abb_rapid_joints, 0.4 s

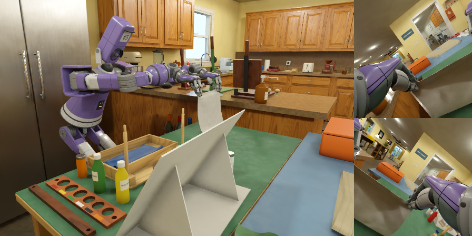R joints 124 2 -80 72 23 -88 78, 702 58 219, 46 -11 -88, 86 -20 47, 0, tips 14 41 126, 25 49 125, 7 51 127, -10 43 56. L joints 108 45 -51 76 59 -49 13, 750 262 221, 47 -11 -88, -86 19 -48, 0, tips 16 -41 126, 25 -50 125, 8 -50 127, -10 -43 56. Torso joints 321. Base. Camera 1139 -1144 424, -41 87 -26, 90 43 1
T_ROB_R: MoveAbsJ [124.2,1.5,-79.5,72.0,23.0,-88.5,77.8], vmax, fine, tool0;
T_ROB_R: g_MoveTo 0.0;
T_ROB_R: Set_thumb [14.3,41.0,125.7];
T_ROB_R: Set_index [24.6,49.3,125.4];
T_ROB_R: Set_middle [7.5,51.3,127.2];
T_ROB_R: Set_ring [-10.0,42.9,55.5];
T_ROB_L: MoveAbsJ [107.8,45.4,-51.3,76.4,58.8,-48.8,13.3], vmax, fine, tool0;
T_ROB_L: g_MoveTo 0.0;
T_ROB_L: Set_thumb [15.7,-40.9,125.8];
T_ROB_L: Set_index [25.5,-49.7,125.3];
T_ROB_L: Set_middle [8.1,-49.6,126.9];
T_ROB_L: Set_ring [-9.9,-43.3,55.5];
Set_torso [321.1];
Set_base [0.0,0.0,0.0];

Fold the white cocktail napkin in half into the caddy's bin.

T_ROB_R: MoveAbsJ [128.4,7.9,-76.8,79.0,25.7,-89.0,73.9], vmax, fine, tool0;
T_ROB_R: Set_thumb [16.4,58.2,119.9];
T_ROB_R: Set_index [21.6,41.5,122.2];
T_ROB_R: Set_middle [5.7,41.5,122.0];
T_ROB_R: Set_ring [-10.0,42.4,55.9];
T_ROB_L: MoveAbsJ [112.3,44.3,-50.9,83.2,51.9,-55.9,23.2], vmax, fine, tool0;
T_ROB_L: Set_thumb [16.2,-58.1,120.1];
T_ROB_L: Set_index [22.0,-42.1,122.3];
T_ROB_L: Set_middle [5.7,-40.4,122.1];
T_ROB_L: Set_ring [-9.9,-42.7,55.8];
Set_torso [328.1];
Set_base [0.1,0.0,0.0];
